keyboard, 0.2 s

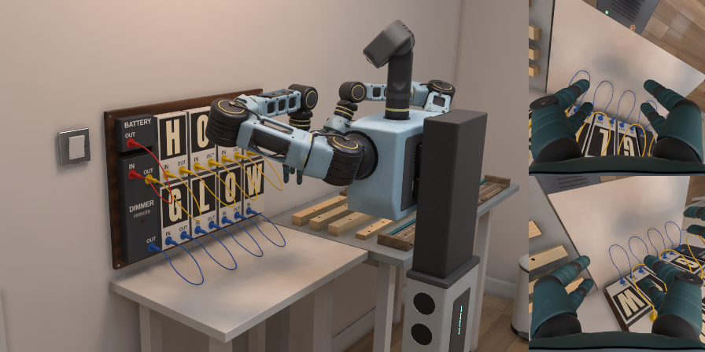R 194 457 1859, -37 89 -26, -72 -45 -53, 70, tips 19 -43 129, 19 43 129, -19 43 129, -19 -43 130. L 94 462 1674, -4 100 2, -24 1 -97, 70, tips 19 43 129, 19 -43 129, -19 -43 129, -19 43 129. Base. Camera 741, 0 27 96, 100 -1 0

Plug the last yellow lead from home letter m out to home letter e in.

R> d2 f1 s1 L> x1
